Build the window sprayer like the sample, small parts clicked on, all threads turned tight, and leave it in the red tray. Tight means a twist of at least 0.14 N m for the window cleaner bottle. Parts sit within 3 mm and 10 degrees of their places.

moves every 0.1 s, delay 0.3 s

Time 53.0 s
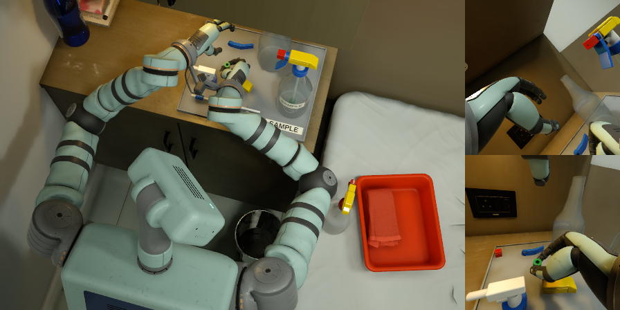C570 R499832429465574558578489561004t514528604i513550605m506538553e552828346 L497794425545580539454558433044t512489605i517432605m503432605e413823386

hold
hold
hold
hold
hold
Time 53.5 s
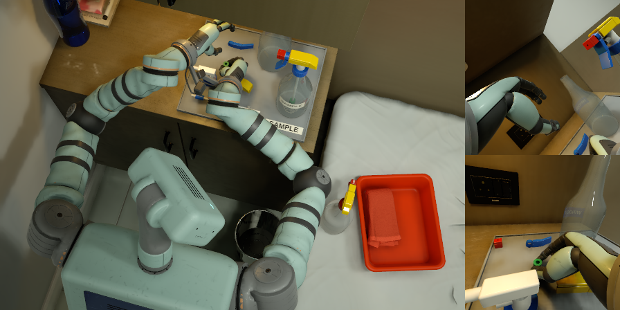C570 R498841433465575556578491562004t513528604i513550605m506538553e549830347 L497794425545580539454558433044t512489605i517432605m503432605e413823386

R500499499
R501499500
Re501496502
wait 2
R500498499t501507498i501493498 L492498501501498499500
R501497499t500502499i500498499 L482497505502495498500
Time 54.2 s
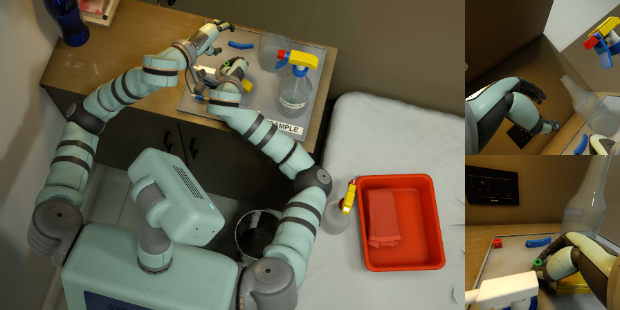C570 R499841434465575556578491562003t513528604i513550605m506538553e550830347 L497794425545580539454558433044t512489605i517432605m503432605e413823386

Rt500499500i500501500 L470497509504492497500
R500498498t500499500i500501500 L461497512505490496500
R500496496t500498500i500502500 L457497513505489495500
R502493495t500498500i500502500 L459497513505489495500
R505488492499500500500t500494500i500506500m500500501 L468497510504491497500
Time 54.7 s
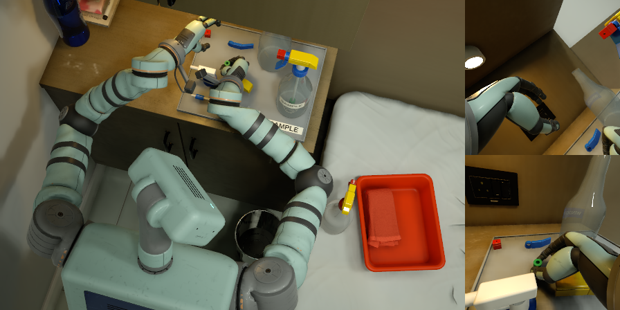C570 R499840434465575556578491562006t513527604i513552605m506538553e550829347 L487793428544577547463563432044t512489605i517432605m503432605e408825385

R506485489498500499500t500489500i500511500m500501503 L479498506503493498500
R506484488496497496500t500487500i499513500m500498506 L490498502
R507484489492495493500m500498506
R507487491487492488500i500505500m499499506
R505489492483489484500
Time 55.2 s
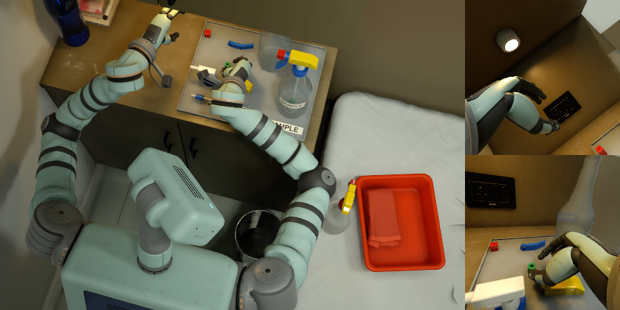C570 R501836430466577554578491562018t513519604i513560605m506538555e552829346 L470793435541570559478570432044t512489605i517432605m503432605e396831382

R504490493481488482500e494472511
R504490493480488482500m500500501 L500498499
R504491494481488483500
R503493494483489484500
R502494495487492488500
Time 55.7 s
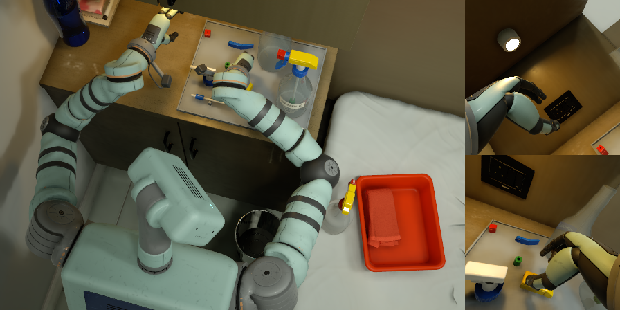C570 R505830425482596524562492578028t513511604i513567605m505537562e552818350 L469793435540570559478570432044t512489605i517432605m503432605e396831382

R501495496491495492500
hold
R500498498499499499500
hold
hold
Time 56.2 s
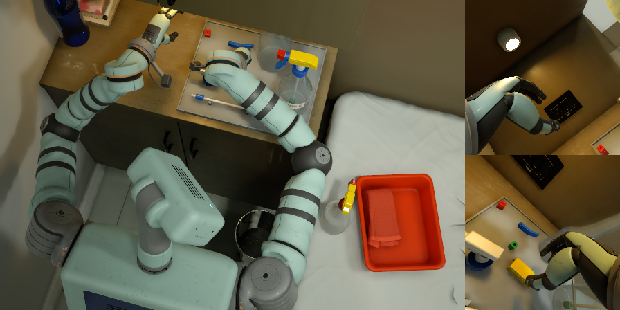C570 R507828422503600497548501588028t513511604i513567605m505537562e547808354 L469793435540570559478570432044t512489605i517432605m503432605e396831382

hold
hold
hold
L501498498
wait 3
Rt500499501i500502501m500500501
Rt500495501i501507501m500501510
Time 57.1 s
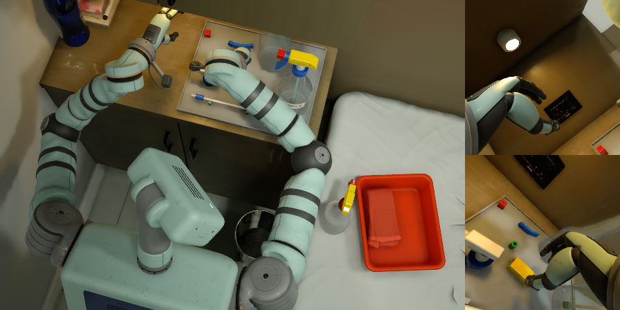C570 R507828422504600497548501588028t513511604i513567605m505537562e546808354 L470793435540570559478570432044t512489605i517432605m503432605e396831382

Rt500487501i502514501m499510528
Rt500482499i504518499m498535539
Rt500484498i504514498m499546532
Rm500542515
Rm500524502
Rm500511499
Rm500504499
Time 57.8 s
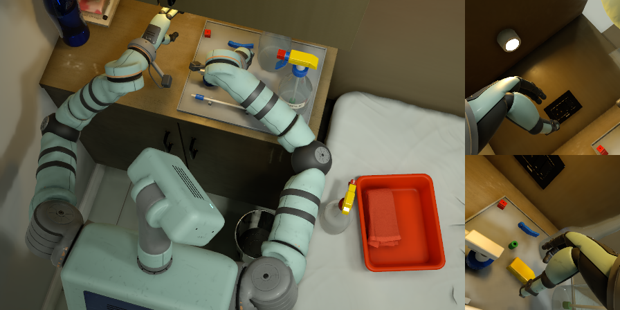C570 R507828422504600497548501588069t512494604i516586605m503565603e546808354 L470793435540570559478570432044t512489605i517432605m503432605e396831382

hold
R500501498t500505501i500492501m500494500
R499508498t500510501i500486501m500488500
R499515497500500499500t500514501i500486501m500488500
R499520497t500512500i500489500m500488500
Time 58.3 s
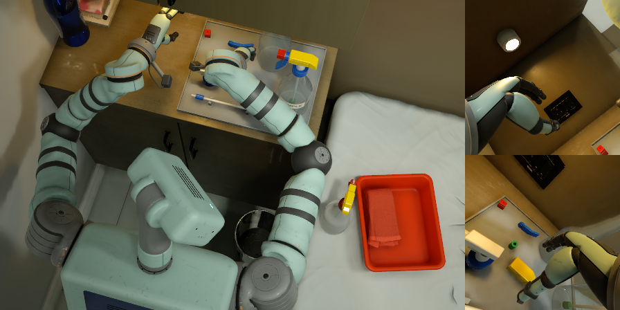C570 R507828422504600497548501588081t512490603i518589604m504589605e546808354 L470793435540570559478570432044t512489605i517432605m503432605e396831382

R500519497t500511500i500496500m500488500
R501513498t500504500i500496500m500495500
R501507498t500505500i500496500m500495500
Rt500508500i500495500m500499500
Rt500501500i500499500m500498500
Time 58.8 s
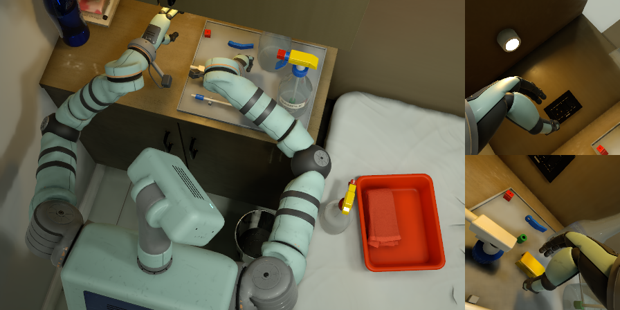C570 R506837421505600497548500588053t513506605i518571606m504572605e547813353 L470793435540570559478570432044t512489605i517432605m503432605e396831382

Rt500504500i500496500m500497500 L500498499
Rt500498500i500500499m500499500
Rt500511500i500489500m500489500
Rt500519499i501490500m499490500
Rt502528494i501484497m500485495
Rt504529490i500484496m500485494
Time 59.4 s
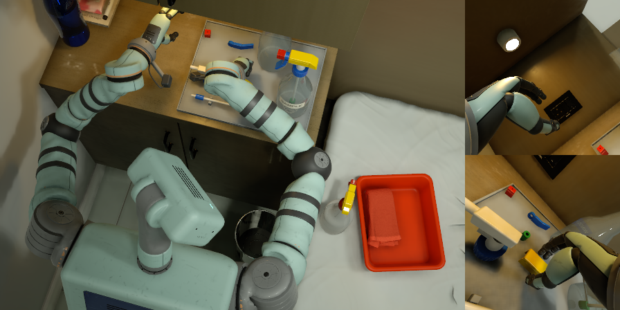C570 R507839421505600497548501588042t513513605i517566605m504567605e547814353 L470793435540570559478570432044t512489605i517432605m503432605e396831382

Rt504529487i500485495m501485493
Rt503529485i499485495m501486493
Rm501486493
Rt501529486
Rt501529486
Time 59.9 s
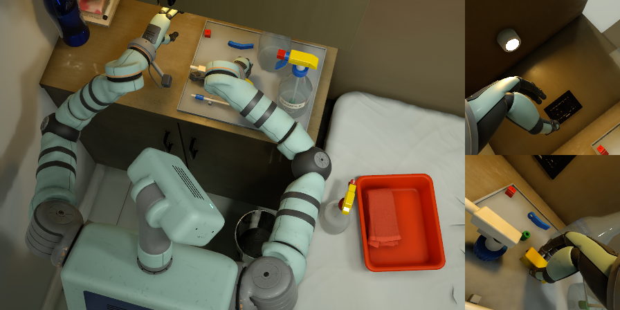C570 R507839421505600497548501588018t514526604i519557605m503557604e547814353 L470793435540570559478570432044t512489605i517432605m503432605e396831382

hold
hold
R500494498 L501500505497502500500
R499489499501500500500 L502503513492506500500
R498481501 L503509522488510500500
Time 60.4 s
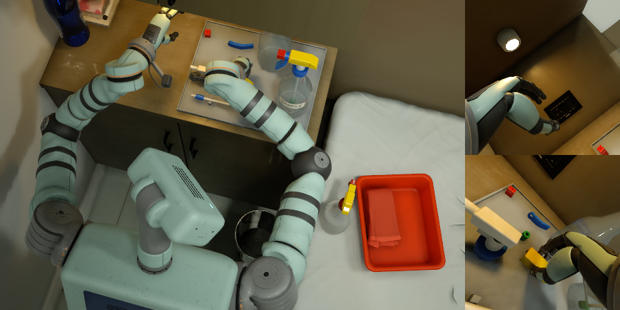C570 R507839421505600497548501588018t513526604i519557605m504557604e547814353 L470793435540570559478570432044t512489605i517432605m503432605e396831382

R495473502502498501500 L502515528485514499500
R486468504503495503500 L501522529484519497500
R478467506504492503500 L501528528485521495500
R471474504503489503500 L500531524488519492500
R467485500502487503500 L501531518492517491500
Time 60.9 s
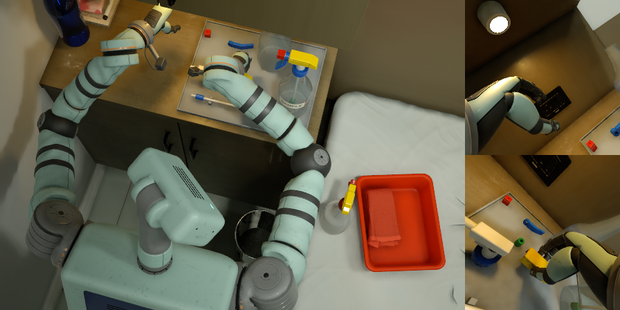C570 R505832422504600499547499589018t512526604i519557605m504557604e546810354 L471798444548578539468557425044t512489605i517432605m503432605e394827383

R472496497500489502500 L502525512496512493500
R481501496499492501500 L502516507499506495500
R491501496499496501500 L501507502500503497500
hold
L501498498
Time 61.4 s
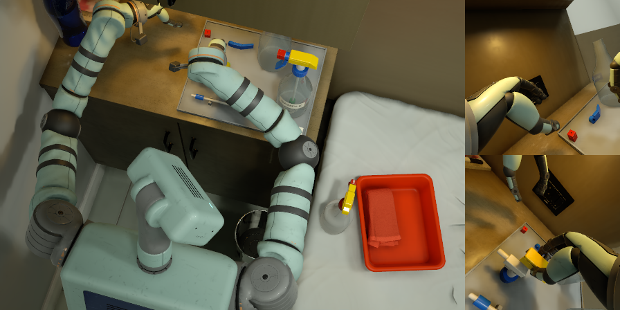C570 R490822424499600502529498596018t512526604i519557605m504557604e538806357 L472814455565576505449548429044t512489605i517432605m503432605e397829383

hold
R500499499
hold
R500500497504500500500
R500502494511500499500
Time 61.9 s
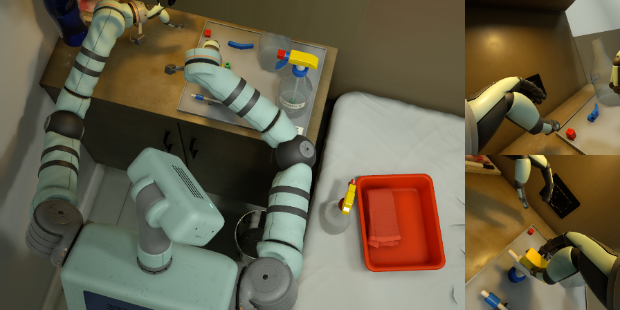C570 R488823424498600501525499597018t512526604i519557605m504557604e537806357 L472816456567574503449549430044t512489605i517432605m503432605e398830383

R500504493515501498500
R499505492516501498500
R499505494513501499500
R499504497
R500502499
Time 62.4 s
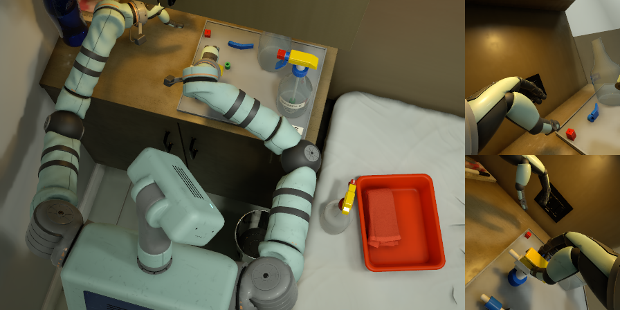C570 R487825423500598518526482595018t512526604i519557605m504557604e541810355 L472816456567574503449549430044t512489605i517432605m503432605e398830383

R501501500
R501499502499500500500
R501498502497500501500
R502499502493500502500
R502499502488500503500
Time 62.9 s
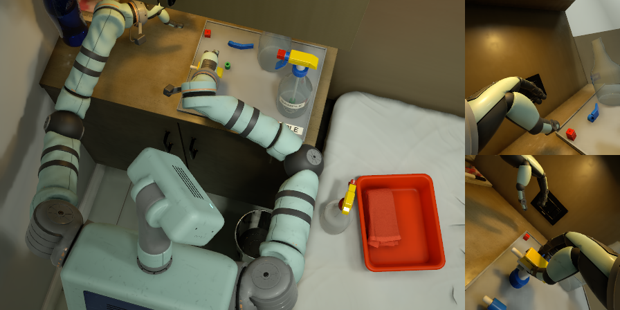C570 R487827423501596526526474593018t512526604i519557605m504557604e543814354 L472816456567574503449549430044t512489605i517432605m503432605e398830383

R501500502487499504500
R500501500490499503500
R500501498494500502500
R500500497
hold
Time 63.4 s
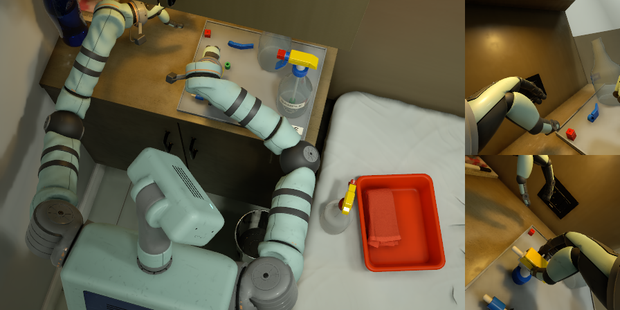C570 R487828424496600509526493596018t512526604i519557605m504557604e540812355 L472816456567574503449549430044t512489605i517432605m503432605e398830383

R501499498
hold
hold
hold
R500500498
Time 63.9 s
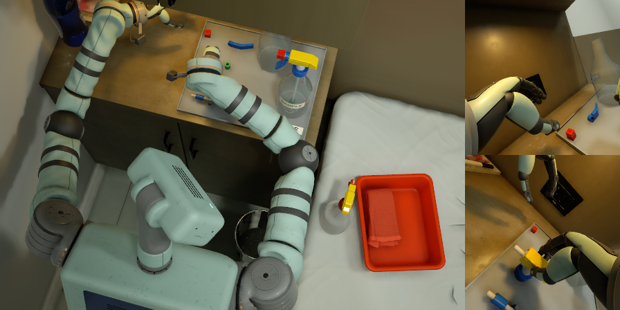C570 R487828423495600505527496596018t512526604i519557605m504557604e539811356 L472816456567574503449549430044t512489605i517432605m503432605e398830383

R500502498
R501504499
R501507499
R500510498
R500512499
R500513499
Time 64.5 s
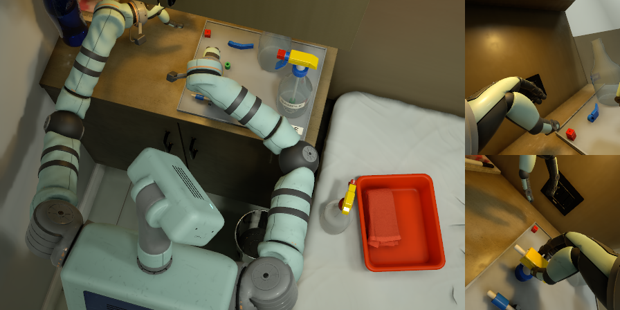C570 R487829423495600506527496596018t512527604i519557605m504557604e540812355 L472816456567574503449550430044t512489605i517432605m503432605e398830383

R500514499
hold
hold
hold
Lt500503500i500497501m500504499
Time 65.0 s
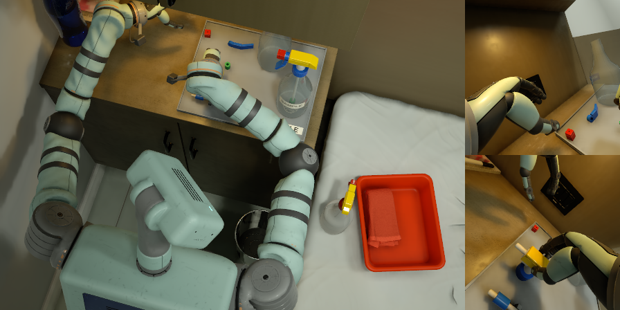C570 R487830423495600507527495596018t512528603i519558605m504558603e540813355 L472816455567574503449550430044t512489605i517432605m503432605e398830383

Lt500509501i498490502m500515491
Lt500516500i496484500m501526476
Lt500518499i496484498m502526464
Lt500513498i497489497m502514470
Li499495498m501505482
Lm500501493
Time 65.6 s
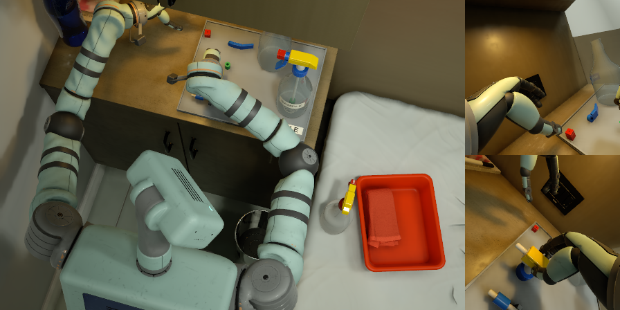C570 R487830423495600507527495596018t512528603i519558605m504558603e540813355 L472816455567574503449550430050t512497605i516422607m503448595e399830383

Lm500501496
hold
Lm500500499
hold
hold
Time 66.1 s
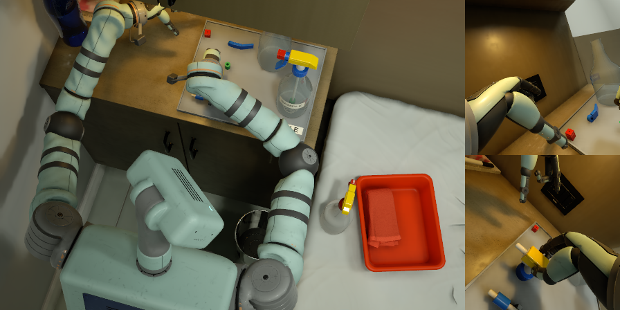C570 R487830423495600507527495596018t512528603i519558605m504558603e540813355 L472816455567574503449550430060t512510603i513411604m505463563e399830383

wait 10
R501509500 Lt501499500i500505501
R500504499 Lt501494501i500513502
R500497499 Lt501488501i500517501
R501488498500500500500 L501499500500499501500t500485501i500514501
R505479493503497501500 L505499499501496505500t500487500i500512500
R511473487506493502500 L511499498502492509500t500488500i500512500
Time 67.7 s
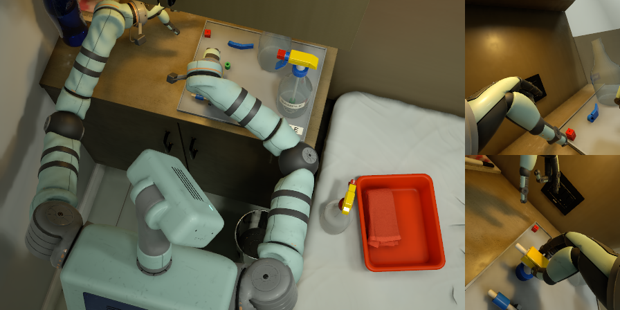C570 R487830423495600506526496596018t512528603i519558605m504558603e540813355 L472816456567574503449549430052t513507604i513420605m505463562e398830383

R520473480508488504500 L522501499501487515500t500488500i500510500
R527475475510484506500 L533505500499482520500t500489500i500505500e531483508
R532477471511483506500 L542509498494479521500t500498500i500503500
R534478467512483506500 L547513494489479519500t500495499i501509498m500500498
R534478465512484506500 L545517487485483515500t500498500i500501500m500501500
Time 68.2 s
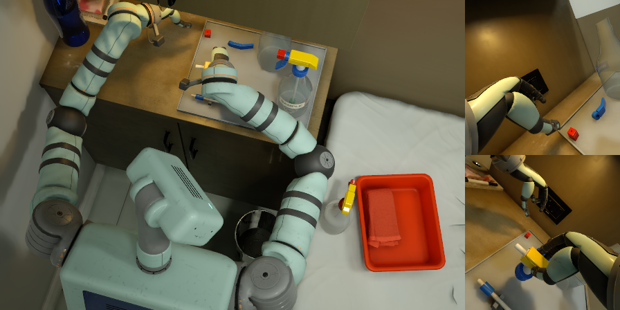C570 R493818417489598515513487598018t512527603i519558605m504558603e549811353 L479818457552585513452541423023t513487605i513439606m505463562e401826385

R533479464511485505500 L540520482483488511500t500496499i500502499m500500501
R530482466510487504500 L528519483485492508500t499499500i499496500m500500501
R526484470509490504500e523516466 L517514487490496504500i499497500
R519488478506493503500e514514475 L507507493495499501500
R512492486504495501500
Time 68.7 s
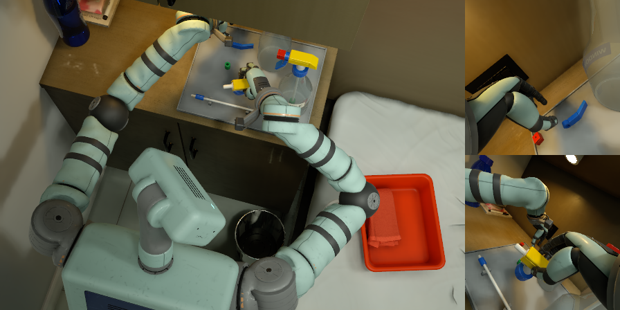C570 R511806400472591531486464592018t512527603i519558605m504558603e574819334 L501827452522598501471507405015t513481604i513443605m505464562e428814386

R505495492
R501498497 L499499498500500500500
L499499498
hold
hold
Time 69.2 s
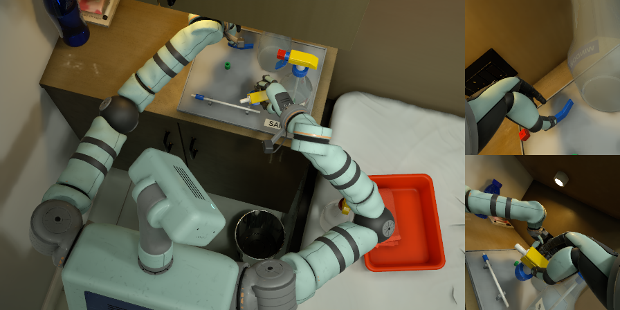C570 R519802391466587536479455587018t512527603i519558605m504558603e582823321 L505830449519598494473500404017t512481604i513440605m505464562e435811384

hold
R498499500 L497499499
R497500500
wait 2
L498499498
hold
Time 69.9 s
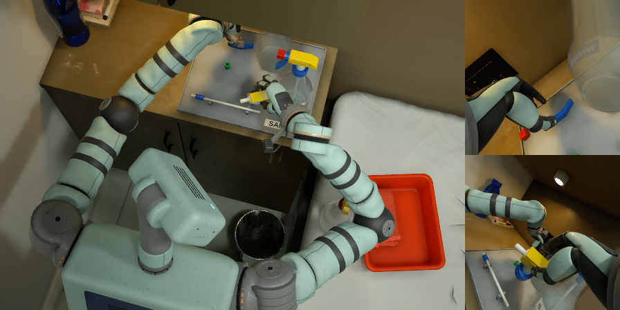C570 R519802391466587536479456587018t512527603i519558605m504558603e582823322 L505830449519598495473500404017t512481604i513440605m505464562e435811384

L499503499t500495500i500504500
L500509498
L501515497499499499500
L503519497t500497500i500503500
R499498499 L503518497t500499500i500501500
L501513497t500498500i500502500
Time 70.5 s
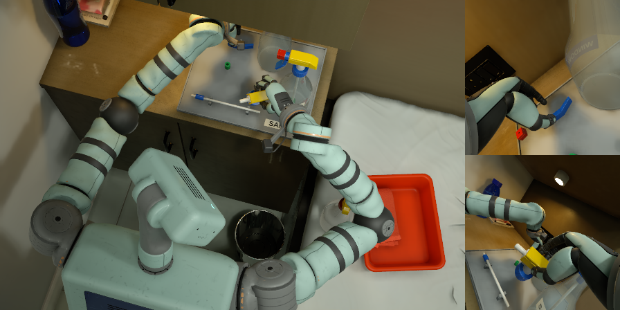C570 R519802391466587536479456587018t512527603i519558605m504558603e582823322 L505833449520598494473500404012t513477604i513443605m505464562e435813384

L500506498t501494499i501506499m500500498
L499501498t500501500i500500501m500499500
Li500499500m500500501
Lm500500501
hold
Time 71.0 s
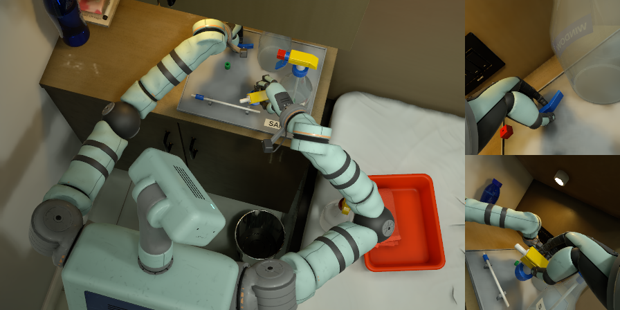C570 R519802391466587536479456587018t512527603i519558605m504558603e582823322 L507841448520598494474499403005t513473604i513448605m505464561e435817383

L499499499t500496500i500504500
Li500503500
Lt500495500i500504500
Lt500495500i500504500
hold
Lt500495500i500504500
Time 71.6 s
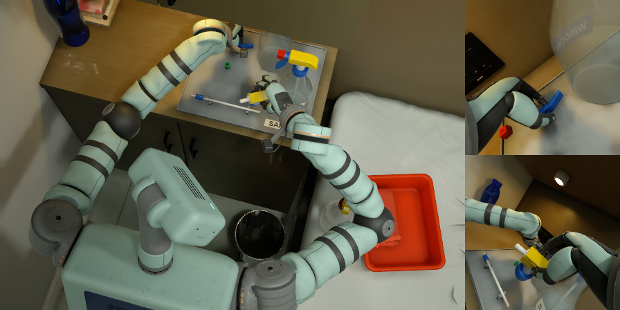C570 R519802391466587536479456587018t512527603i519558605m504558603e582823322 L507841448520598494474499403006t513474604i513448605m505463562e435817382

Lt500495500i501504500
Lt500494499i501505500
L499497499t500496498i500503499
L498492499t501492497i501506497m500500498
L497486498502499500500t501489496i502510495m500500497
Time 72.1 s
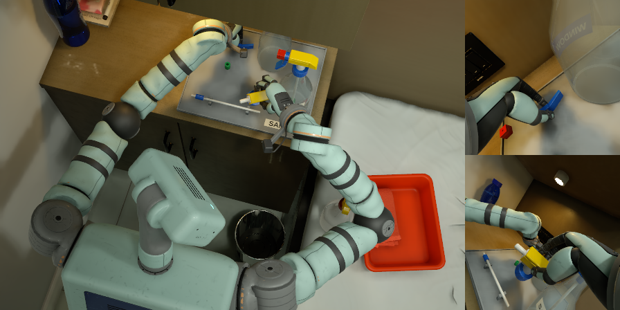C570 R519802391466587536479456587018t512527603i519558605m504558603e582823322 L507841448520598494474499403000t513471605i513452606m505463562e435817382

L494480497504497500500t501492497i501507497
L489480495507491500500t500495499i500504499m500500497
L483484491510483500500
L479489488510477499500i501506498m500500497
L478493485508471497500t501493498i501507498
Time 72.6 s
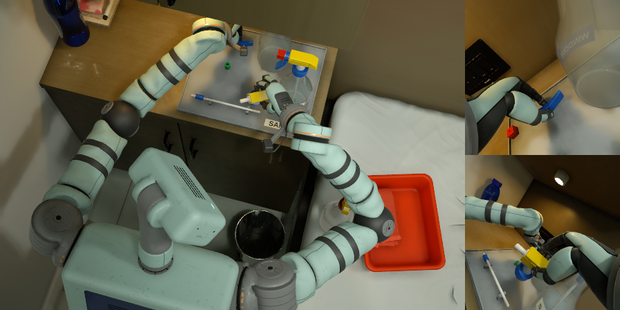C570 R519802391466587536479456587018t512527603i519558605m504558603e582823322 L506836448520598497476502403000t513469604i514453605m505463560e434816383

L479498482503468496500t501492497i501508497m500500497
L481502481498466496500t501491497i501509497
L483505481494467496500t502490496i502510496m500500498e527512484
L486508481491469497500t502489496m500500498
L488512484490474498500m500499498
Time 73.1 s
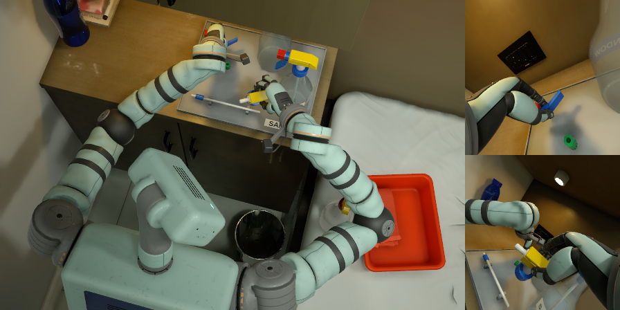C570 R519802391466587536479456587018t512527603i519558605m504558603e582823322 L495831442520596520522516404000t512469605i513453605m505463556e432827381

L491516487492482499500
L495516491495489500500
L497512496
L499508498t501493498i501507498
Lt501496499i500504499m500500501
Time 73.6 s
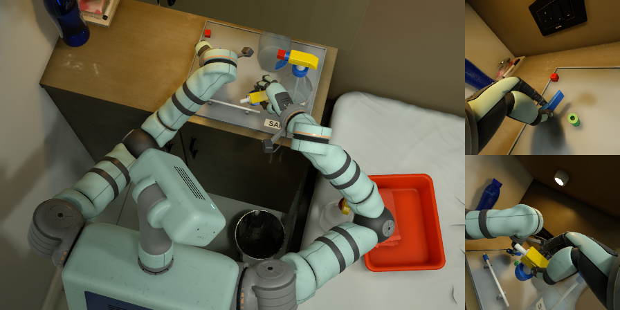C570 R519802391466587536479456587018t512527603i519558605m504558603e582823322 L488837434516597516567501426000t513469604i514453605m505462553e446833371

hold
Lm500501502
Lm500501502
L498498499t500498499i500502499m500500501
Lt500499500i501500500m500499499
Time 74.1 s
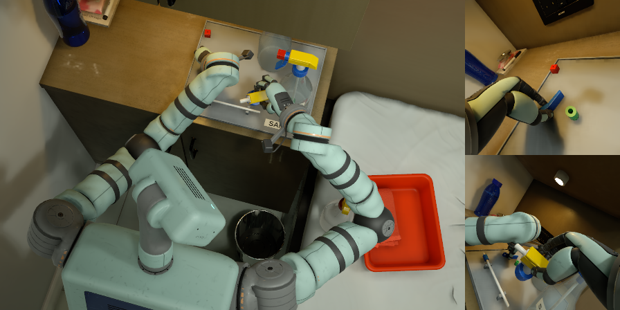C570 R519802391466587536479456587018t512527603i519558605m504558603e582823322 L488841433515598515570500429000t513469604i514453606m505462554e446835369

Lt500501500i500499500
Lt500502500i500498500
L499496498t500502500i499498500
L498492498t500503500i499497500
L497487497t500508500i499492500m500500502
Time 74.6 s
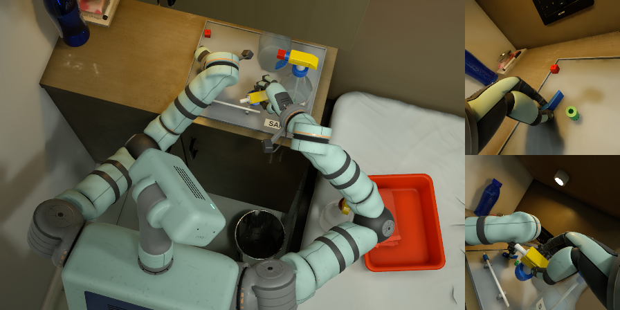C570 R519802391466587536479456587018t512527603i519558605m504558603e582823322 L488841433515598515570500429001t513470605i514452606m505462554e446835369

L496482496500501500500t500509500i499490500m500502504
L495479496500505501500i500492500m500502504
L494479496500510503500i500496500m500500502e495495507
L492482496499517505500m500500502e487497511
L492486497499525507500m500500504
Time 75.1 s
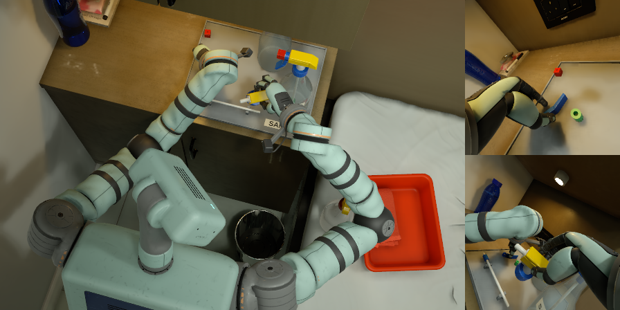C570 R519802391466587536479456587018t512527603i519558605m504558603e582823322 L487836432515598514570500428012t512477605i513444606m506463556e448834369

L492488497499529507500
L492490496499531506500m500500502
L493492495499532505500m500500501
L493494495499532504500e464497517
L494495496500532503500
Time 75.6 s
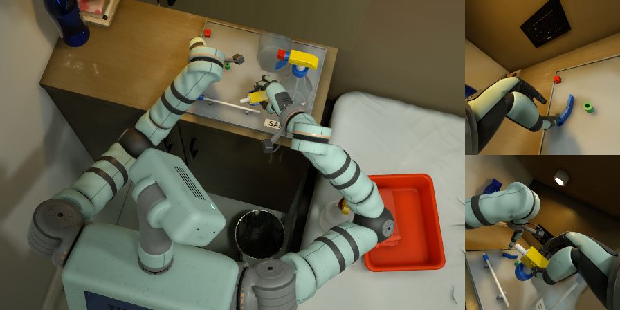C570 R519802391466587536479456587018t512527603i519558605m504558603e582823322 L484828431509599509538504408017t512481605i513440606m506464561e441834373

L494496496501532503500
L495497495501532502500
L496497495501532500500
L496498496502533500500
L497500497503533500500
